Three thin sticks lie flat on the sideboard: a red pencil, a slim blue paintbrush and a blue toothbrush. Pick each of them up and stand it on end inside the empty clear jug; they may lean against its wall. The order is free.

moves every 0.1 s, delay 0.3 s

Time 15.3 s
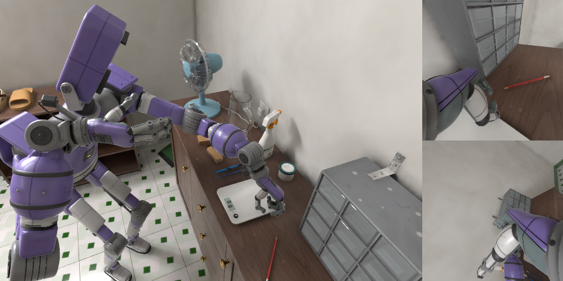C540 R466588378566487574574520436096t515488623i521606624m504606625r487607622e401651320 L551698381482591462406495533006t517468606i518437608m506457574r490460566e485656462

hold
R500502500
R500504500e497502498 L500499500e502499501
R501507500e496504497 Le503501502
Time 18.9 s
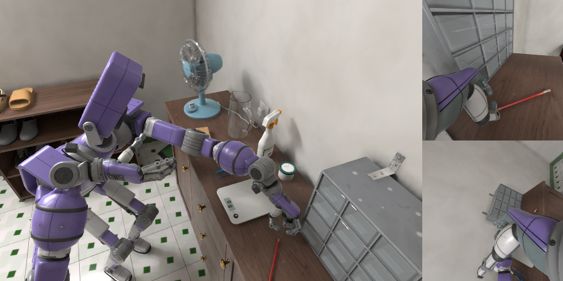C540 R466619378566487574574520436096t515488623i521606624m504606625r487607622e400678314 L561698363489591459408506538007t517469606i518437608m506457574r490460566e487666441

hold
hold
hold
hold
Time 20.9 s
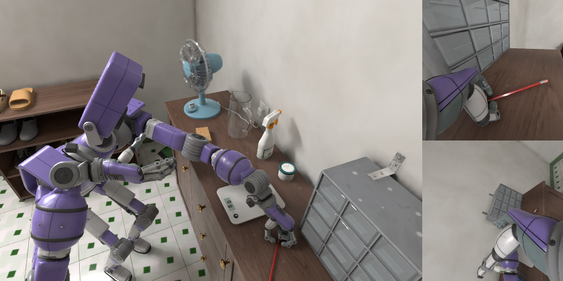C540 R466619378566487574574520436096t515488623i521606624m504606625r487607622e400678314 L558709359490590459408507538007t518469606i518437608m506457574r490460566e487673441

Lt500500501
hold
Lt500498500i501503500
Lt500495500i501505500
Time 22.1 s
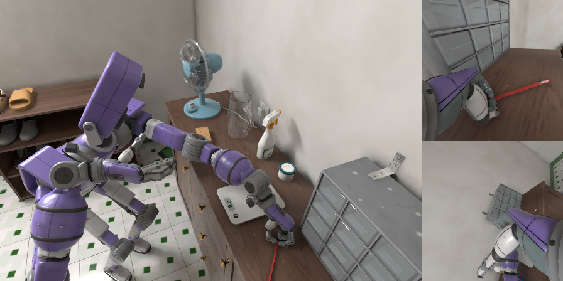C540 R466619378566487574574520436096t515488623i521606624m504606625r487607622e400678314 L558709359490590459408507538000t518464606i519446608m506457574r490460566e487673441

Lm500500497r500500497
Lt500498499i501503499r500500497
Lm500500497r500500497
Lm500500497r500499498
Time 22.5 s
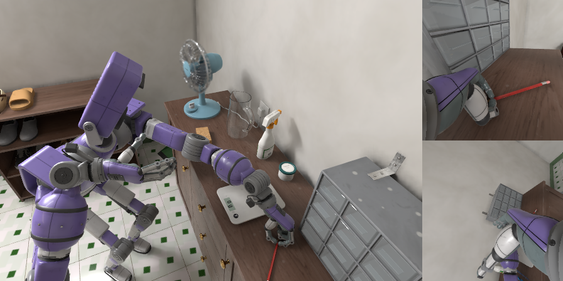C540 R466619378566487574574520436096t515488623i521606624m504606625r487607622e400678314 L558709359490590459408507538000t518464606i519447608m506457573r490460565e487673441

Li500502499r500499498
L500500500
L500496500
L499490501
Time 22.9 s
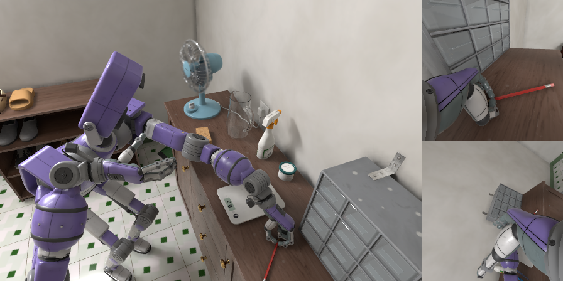C540 R466619378566487574574520436096t515488623i521606624m504606625r487607622e400678314 L558709359490590459408507538000t518464606i520447608m506457569r490459561e487673441

L498484505
L497480509
L495476516
L492474522
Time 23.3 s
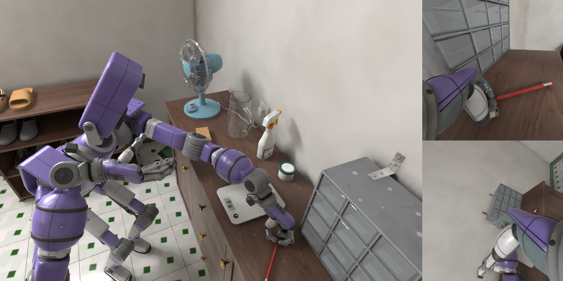C540 R466619378566487574574520436096t515488623i521606624m504606625r487607622e400678314 L558707360490590459408507538000t518464606i519447608m506457568r490459561e488672442

L490477530
L489479535
L490484535t500497499i500503499m500499499
L490487532i500503498r500500499
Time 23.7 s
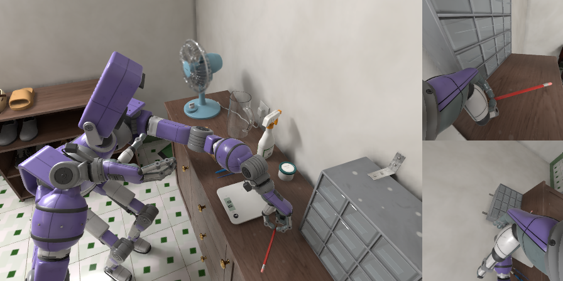C540 R466619378566487574575520436096t515488623i521606624m504606625r487607622e400678314 L555697367490590459408507538000t518464606i519447608m506457568r490459561e492672453

L492491528t501496499i501504498m500499498
L493494523500501501500t501495498r500499498
L495496515m500500498r500499498e500498517
L497497511t500497498i500503498
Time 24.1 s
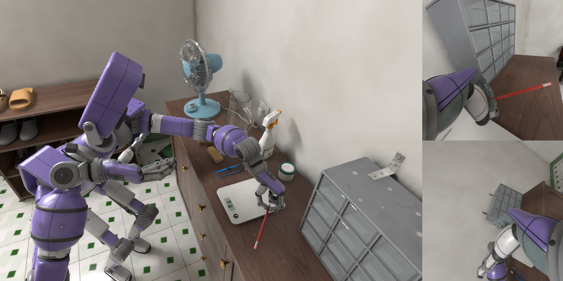C540 R466619378566487574575520436096t515488623i521606624m504606625r487607622e400678314 L551690382491590458408508538000t518464606i519447608m506456567r490459560e495673470

Lm500500501r500500501
L500500502
hold
Lm500500501r500501501
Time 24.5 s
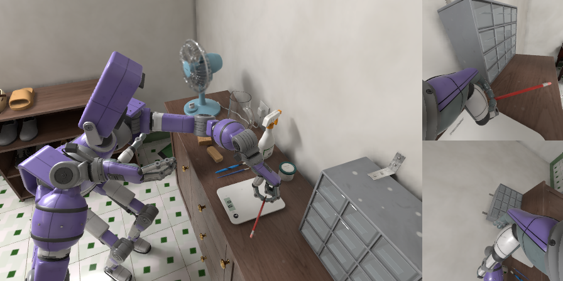C540 R466619378566487574574520436096t515488623i521606624m504606625r487607622e400678314 L549688388490590458408507538000t518464606i519447608m506456565r490458558e495673478

hold
R500497500 L500497499
R499493500e498493500 L500493500e498499497
R499489501e495489501 L499488500e496496495
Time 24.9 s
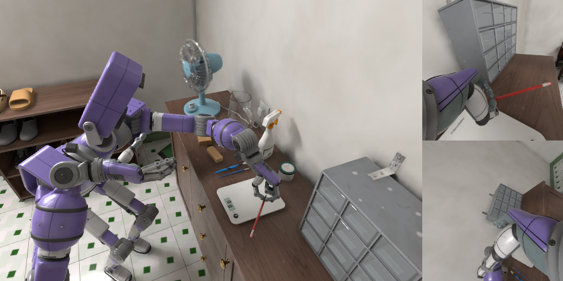C540 R466619378566487574574520436096t515488623i521606624m504606625r487607622e400678314 L549688388490590458408507538000t518464606i519447608m506456567r490459560e495673478

R499486501e494486501 L499485500e495491495
R499482500e495483502 L500482500e495487495
R500478499e496480502 L500479500e495484495
R500474500e497476502 L500474500500500499500e495481495
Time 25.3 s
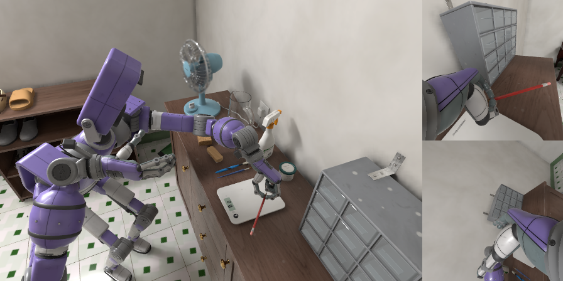C540 R466616378566487574574520436096t515488623i521606624m504606625r487607622e399675314 L549685388489590458408507538000t518464606i519447608m506456567r490459560e494672477

R499474501e498476502 L500473500e495480494
R499473500500500499500e498475502 L500473500e496478494
R500479500e497480502 L500479500e496481496
R501481500e497481502 L500481500e496482496
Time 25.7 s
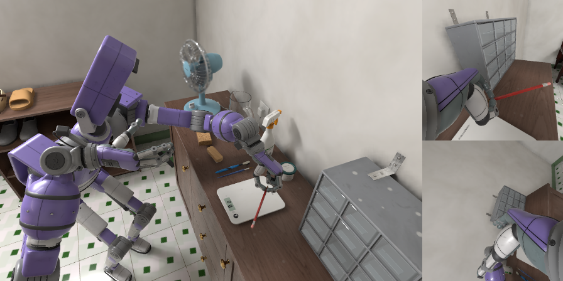C540 R465605378566487574575520436096t515488623i521606624m504606625r487607622e398666315 L549674388490590458408508539000t518464606i519447608m506456567r490459560e492665475

R500480500e498480502 L500480500e496481496
R500480500e498480502 L500479500e496480497
R500479500e498479502 L500479500e497480497
R500479500e498479501 L500480500e497481497
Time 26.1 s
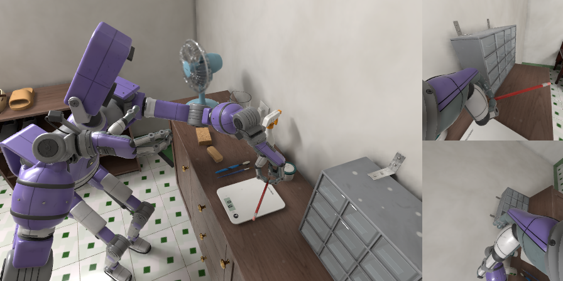C540 R465595378566487574575519436096t515488623i521606624m504606625r487607622e397657316 L549664388490590458408508539000t518464606i519447608m506456567r490459560e491657473

R500482500e498482501 L500482500e497483497
R500483500e498483501 L501482500e497483497
R500483500e498483501 L501483500e497483497
R500481500e498482502 L500481500e497482497
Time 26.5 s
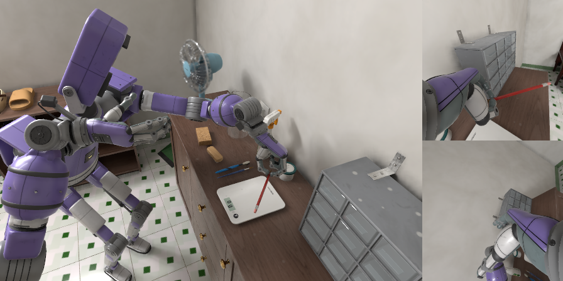C540 R465586378566487574575519436096t515488623i521606624m504606625r487607622e396648317 L549656388490590458408508539000t518464606i519447608m506456567r490459560e489648471

R500479500e498480502 L500479500e497480497
R499478500e498479502 L500478500e497479497
R499481500e497481501 L500480500e497480498
R500483500e497483501 L500482500e497482498
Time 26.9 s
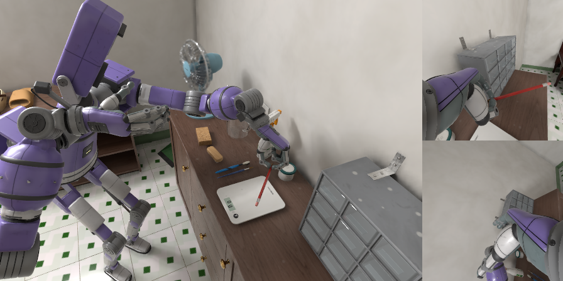C540 R465579378566487574575519436096t515488623i521606624m504606625r487607622e395640317 L549648388490590458408508539000t518464606i519447608m506456567r490459560e488641470

R500482500e498482502 L500481499e496482497
R500481500e497481502 L499481499e496481497
R499478500e497479502 L500478500e495479497
R499480500e496480502 L500480501e495479498
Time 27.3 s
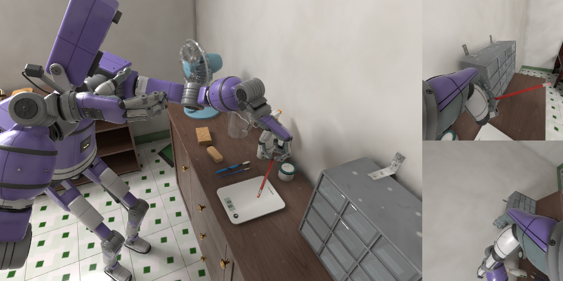C540 R465570378566487574575519436096t515488623i521606624m504606625r487607622e394632318 L549639388490590458408508538000t518464606i519447608m506456567r490459560e487632469

R500481501e496480502 L500480500e495479498
R500482500e495482502 L500481500500500499500e495480497
R500481500e494481503 L500480500e494479497
R499479500499500499500e493480503 L500479500e493476496
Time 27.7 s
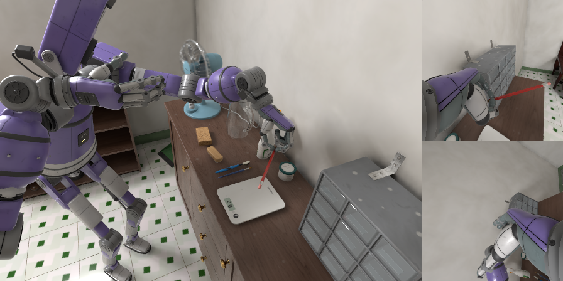C540 R465562379566487574575519436096t515488623i521606624m504606625r487607622e393623319 L549630388490590458408508539000t518464606i519447608m506456567r490459560e485623467

R499480500e493480503 L500481500e492475495
R500481500e493480504 L500480500e491474495
R500482500e492480504 L500482500e490474494
R501482500e491480505 L500483500e489472493
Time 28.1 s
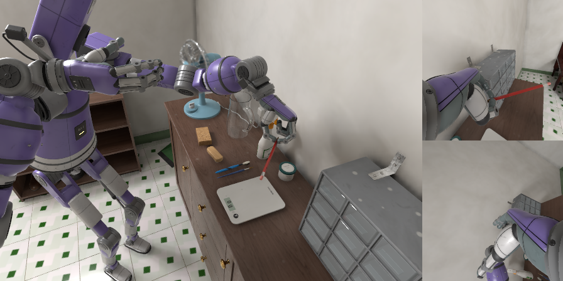C540 R465553379566487574575518436096t515488623i521606624m504606625r487607622e391615320 L549622388491590458408509539000t518464606i519447608m506456567r490459560e482614466

R501485499501500501500e488482505 L500487500e486471492
R502490499e487485506 L501491500500499501500e486472490
R502496498e491492504 Le489482491
R503501498500501501500 L500503499
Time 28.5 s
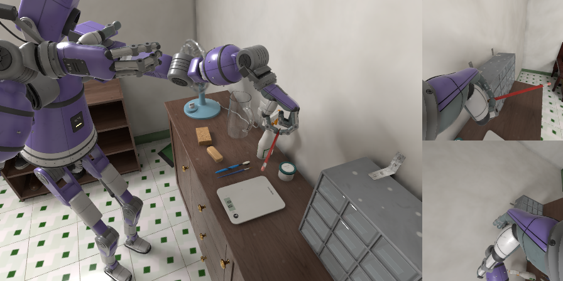C540 R465546379566487574575518436096t515488623i521606624m504606625r487607622e387607321 L549615388491590458408508539000t518464606i519447608m506456567r490459560e478602463

L501503500
R501499501 L501499500500500500500
R499497501500500500500
hold
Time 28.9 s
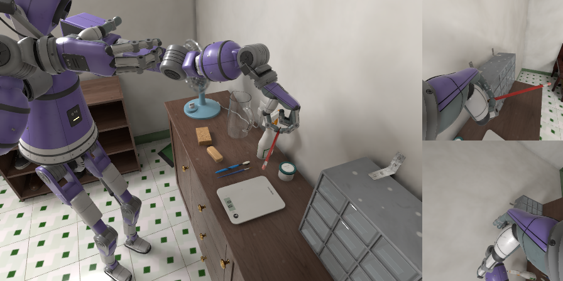C540 R466544378567487574574520436096t515488623i521606624m504606625r487607622e383603323 L549614388490590458408507538000t518464606i519447608m506456567r490459560e474594460

hold
L499498507502500499500
L498497516505500498500
L497497526508499497500
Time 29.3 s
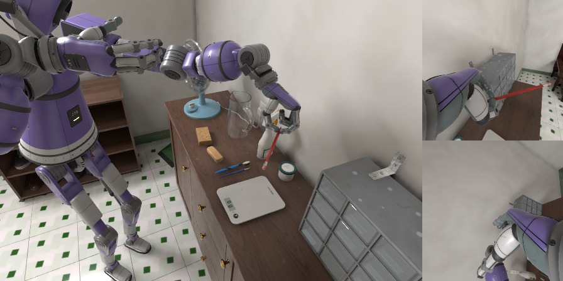C540 R466544378567487574574520436096t515488623i521606624m504606625r487607622e384603323 L549614388490590458408507538000t518464606i519447608m506456567r490459560e474594459

L497496532510499497500
L496496539512499496500
L495496544513499496500t501496498
L495497549515499495500
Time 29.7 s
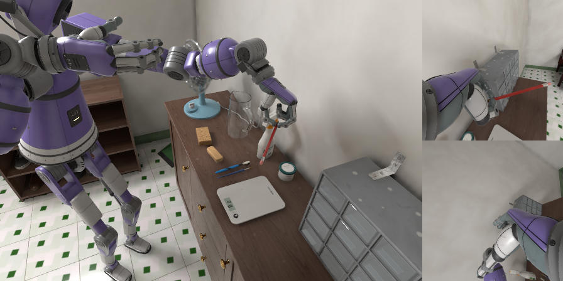C540 R466544378567487574574520436096t515488623i521606624m504606625r487607622e384603323 L548613396493594466408507538000t518464606i519447608m506456567r490459560e475597464

L495496550516499495500t501495498i501504498m500500499r500499499
L494496552517499495500r500499498
L495496550516499495500m500500498
L495497551516499495500
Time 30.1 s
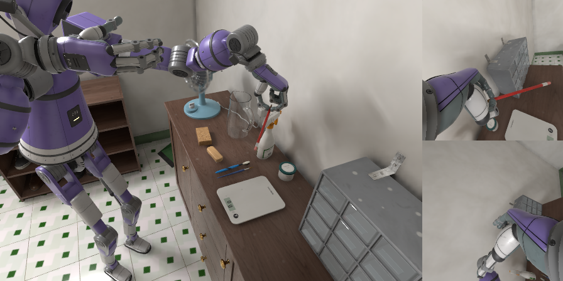C540 R466544378567487574574520436096t515488623i521606624m504606625r487607622e384603323 L547612416501599486407506537000t518464606i519447608m506456567r490459560e477601477

L495498551517499495500r500500499
L495498551517498495500
L495498552517498494500
L494499550517499494500
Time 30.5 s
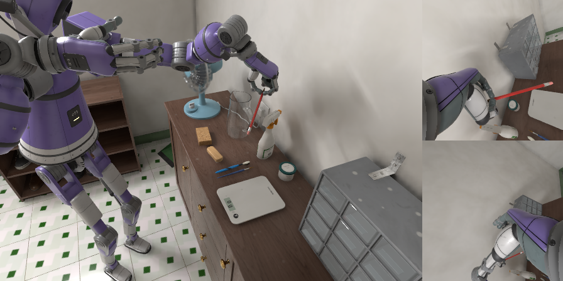C540 R466544378567487574574520436096t515488623i521606624m504606625r487607622e384603323 L545611436509599506407506537000t518463606i519447609m506456565r490458558e476602491

L494499551518498495500
L495499551518498495500e488495534
L495500550517498494500
L495501552517498494500
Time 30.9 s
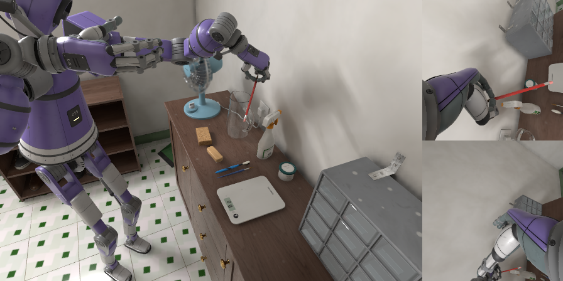C540 R466544378567487574574520436096t515488623i521606624m504606625r487607622e384603323 L543610462518592534407505536000t518463606i519447609m506456565r490458558e474602506

L495502551517498494500
L495502550517498494500t501496498
L495502547516499495500t501497499i500504498
L495503543514499496500i500503498m500500501r500500501
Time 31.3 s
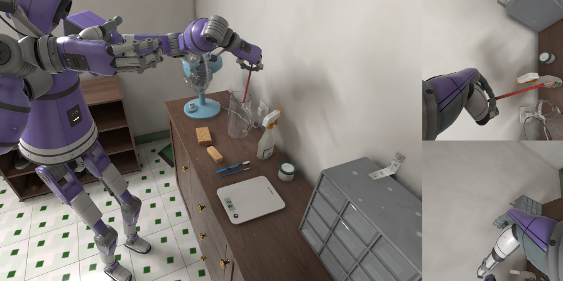C540 R466544378567487574574520436096t515488623i521606624m504606625r487607622e383603323 L541610482524581554406505534000t518463606i519447609m506456565r490458558e468601520

L496504539512499496500m500500502r500500502
L497504531510499497500
L498504525507499498500t500498499m500500502
L498503517504499499500
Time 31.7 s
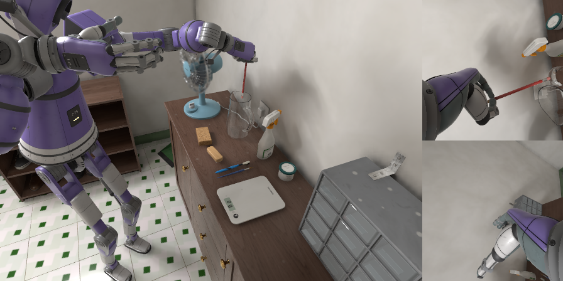C540 R466544378567487574574520436096t515488623i521606624m504606625r487607622e383603323 L539610505529562573406504534000t518463606i519447608m506456566r490458558e459599534

L498502512503499499500
L499501506
L500501502
hold
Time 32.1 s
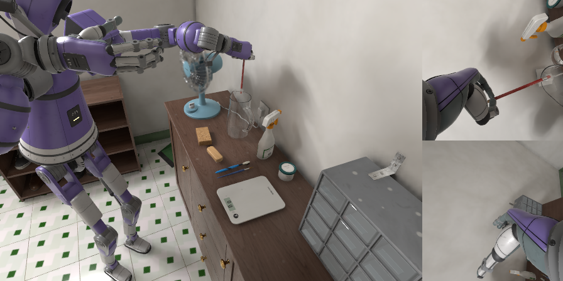C540 R466544378567487574574520436096t515488623i521606624m504606625r487607622e384603323 L538612515529554579406504533000t518463606i519447608m507456568r490458559e453598540

hold
L499510500502498499500
L499521500504496499500
L498528499506495499500
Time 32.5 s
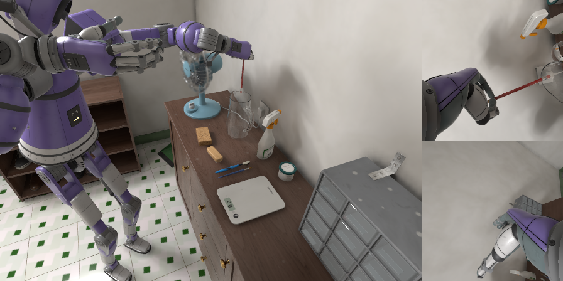C540 R466544378567487574574520436096t515488623i521606624m504606625r487607622e384603323 L538612516530553579406504533000t518463606i519447608m507456568r490458559e452597541

L498530499506494499500
L498535500506492499500e508513489
L498539500505491499500
L500538500503491500500
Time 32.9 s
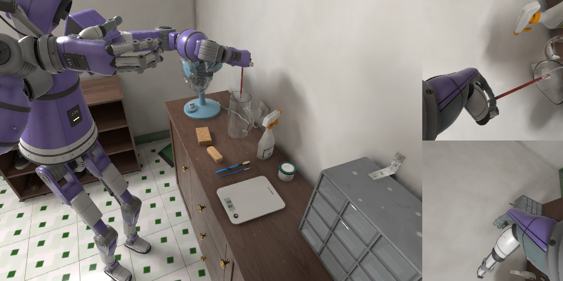C540 R466544378567487574574520436096t515488623i521606624m504606625r487607622e384603323 L537621516525548584404503527000t518463606i519447608m507456568r490458559e453600539

L500539500501491500500
L500535500500493500500
L500530500500496500500
L500526501500498500500
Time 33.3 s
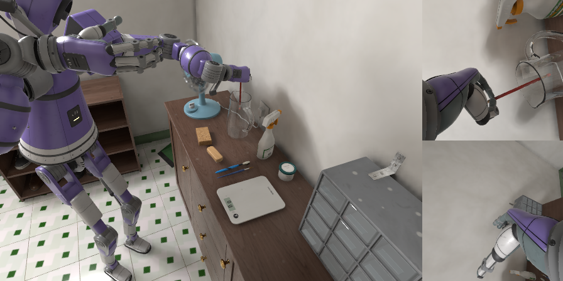C540 R466544378567487573574520436096t515488623i521606624m504606625r487607622e384603323 L537637517514542589401503514000t518463606i519447608m507456568r490458559e457607534

L500524500500499500500
L500520500
L500516500
L500511500
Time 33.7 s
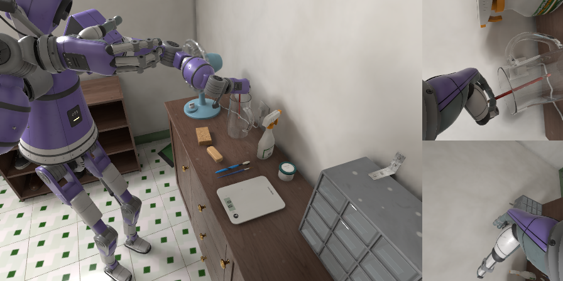C540 R466544378567487574574520436096t515488623i521606624m504606625r487607622e384603323 L537648517509542590400503509000t518463606i519447608m507456568r490458559e458614530

L500508500
hold
hold
L500500500
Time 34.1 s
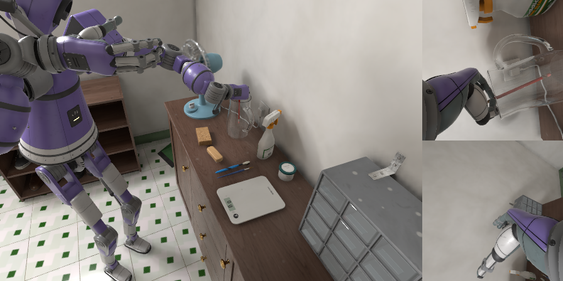C540 R466544378567487574574520436096t515488623i521606624m504606625r487607622e384603323 L537656517509542590400503508000t518463606i519447608m507456568r490458559e458617528

hold
Li500502499r500501501
L500499500t500499500i500501500r500500501
Lt500501500i500499500r500499500
